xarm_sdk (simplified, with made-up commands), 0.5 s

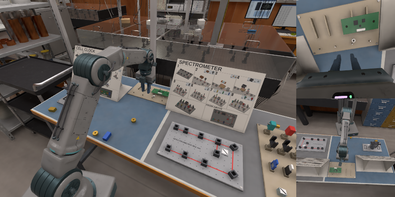R 638 -170 78, 0 1 -100, -34 -94 0, 30. Base. Camera -78 -333 595, 77 16 -62, 19 -98 -1
arm.set_servo_cartesian([637.6, -170.0, 77.7, -179.7, 0.1, -19.8])
arm.set_gripper_position(229)
base.move(0.0, 0.0, 0.0)

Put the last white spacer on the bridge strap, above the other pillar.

arm.set_servo_cartesian([666.2, -215.6, 51.9, -180.0, -0.2, -22.2])
